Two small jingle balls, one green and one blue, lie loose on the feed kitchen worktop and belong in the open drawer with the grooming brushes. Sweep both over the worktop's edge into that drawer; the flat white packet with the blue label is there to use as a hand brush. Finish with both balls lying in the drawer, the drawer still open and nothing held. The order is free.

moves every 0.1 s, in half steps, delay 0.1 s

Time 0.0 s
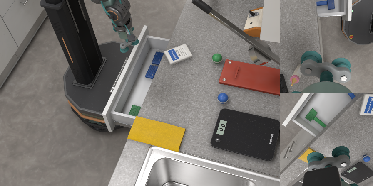C554 R447800514505600499579496562040e436711578 L484791602498600496422501562040e462705670

hold
R502502502500506500500
R504504506500516498500
R508510510500528496500
R512514514500540494500
R516516516500552492500
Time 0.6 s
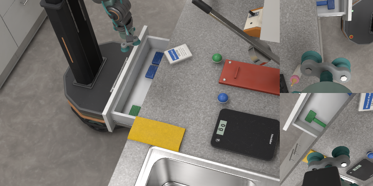C554 R448802516507600498589494546040e436711579 L484791602498600496422501562040e462705670

R520518520502560490500
R520520522504566490500
R520522522504568490500
R520522522506566488500e488486504
R522522522506566488500e482480498
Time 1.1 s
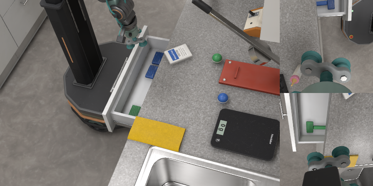C554 R454807521515599495598485490040e436710582 L484791602498600496422501562040e462705670

R520522522508566488500e476476492
R520522522508566488500e484484496
R520520522508566486500
R522522522510568486500
R522522524512566486500e488490490
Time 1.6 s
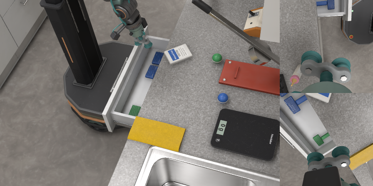C554 R459812526522597492577478440040e432707581 L484791602498600496422501562040e462705670

R520522522512566486500e488490486
R520520522512566484500
R520522522514564484500
R522522522516564484500 L500500502
R522522522516564484500
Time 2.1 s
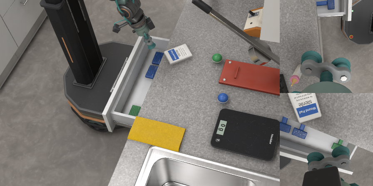C554 R464818532529595489527481406040e432706580 L484791602498600496422501562040e462705670

R520522522518564482500
R520522522518564482500
R520522522520564482500
R520522522520562482500
R520522522520562480500
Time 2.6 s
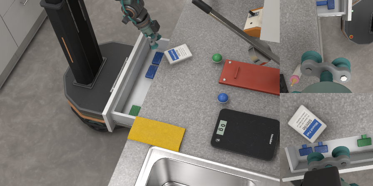C554 R470825538536592485463500407040e434709580 L484791602498600496422501562040e462705670

R520522522522562480500
R520520522524560480500e514516506
R520522522524560480500e516518508
R520520520522556482500
R518516518520548482500e508510492
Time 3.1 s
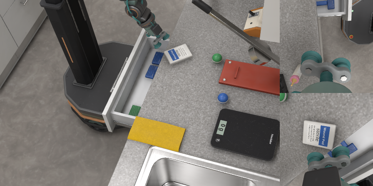C554 R476830543543588482423526442040e438713581 L484791602498600496422501562040e462705670

R512514514516536486500e498502476
R508510510512526490500e496500474
R504504504506516494500e498500486
hold
R500500502
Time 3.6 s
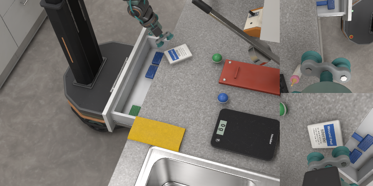C554 R478833546546586480415537461040e438713577 L484791602498600496422501562040e462705670

hold
hold
R504504498502500504500
R510512494504500510500
R520522490508500516500
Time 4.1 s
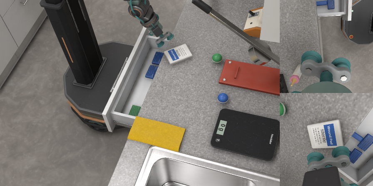C554 R478833546545587481415535462040e438713577 L484791602498600496422501562040e462705670

R530532488510498524500
R536538486512498530500
R540542484514500534500
R536542484514500532500
R530542488512500530460
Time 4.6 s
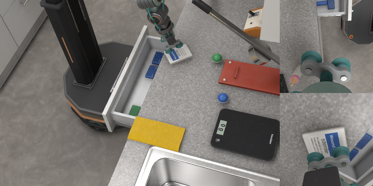C554 R487842542522597491408517464040e443722572 L484791602498600496422501562040e462705670

R520540492510500526500
R510534496508500520500
R502526500506500514500
R500522500506500512500
R498516500504500508500
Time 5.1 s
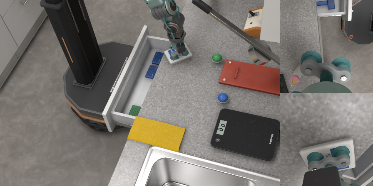C554 R491851540501600499407501465000e449736565 L484791602498600496422501562040e462705670

hold
R498502500
R498484500
R504462500500496500500
R512444498500492494500
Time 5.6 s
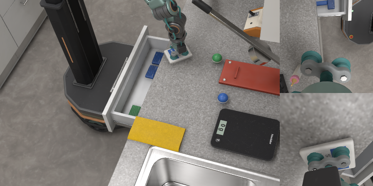C554 R491848540500600500407500464000e448733566 L484791602498600496422501562040e462705670

R522440498498486488500
R534442494498480484500
R538456492498478484500
R530470492498484488500
R518482494498490492500
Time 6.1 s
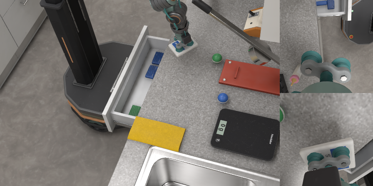C554 R498835539512599499414510450000e444726567 L484791602498600496422501562040e462705670

hold
hold
hold
hold
hold
R506498498498494496500
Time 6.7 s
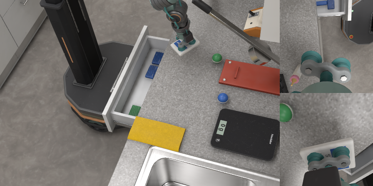C554 R499834539514599499415511448000e444726567 L484791602498600496422501562040e462705670

R512496498496486492500
R518494496494478486500
R524492492492472482500e504502512
R528490490490468480500e504502512
R530490490488468480500e504502508
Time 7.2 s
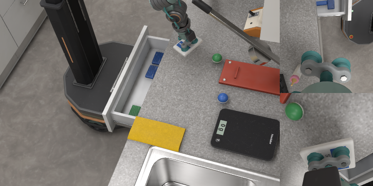C554 R503833538524597497427516434000e445726569 L484791602498600496422501562040e462705670

R530490490486468480500e502502504
R530490490484468480500
R530490492484468480500
R530490492484468480500
R530490490482470482500
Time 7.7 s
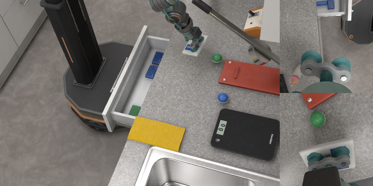C554 R511830535542591495453517414000e445727570 L484791602498600496422501562040e462705670

R532490490480470480500
R536492492480472480500
R540494490480472480500
R550494490478474478500
R562496487478476476500
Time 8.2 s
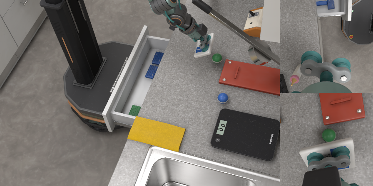C554 R520828533558581493479506402000e448731570 L484791602498600496422501562040e462705670

R584502487484484474500
R600510487490492474500
R594526489494498478500
R572536493498500482500
R538540498
